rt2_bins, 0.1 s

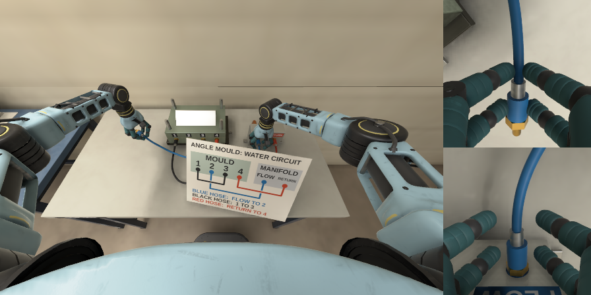R 554 -187 919, -4 0 -100, 0 100 0, 32, tips 19 -25 131, 19 24 131, -19 24 131, -19 -24 131. L 567 372 983, 0 0 -100, -82 57 0, 5, tips 19 12 132, 19 -9 131, -19 -14 130, -19 15 130. Base. Head 0 56. Camera 126 1 1528, 56 0 -83, 0 -100 0

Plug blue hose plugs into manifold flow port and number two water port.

0 126 128 138 128 127 124 173 128 129 128 128 127 128 128 127 128 128 129 128 128 128 128 128 128 128 255 128 128 128 128 128 128 128 128 128 128 128 128 128 128 128 128 128
